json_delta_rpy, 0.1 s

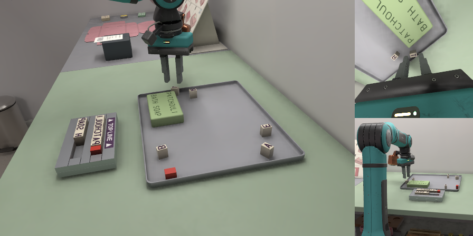R 684 218 58, -1 0 -100, -97 25 0, 26. Camera 769 -464 349, -10 85 -52, 99 7 -8

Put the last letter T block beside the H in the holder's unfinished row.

{}
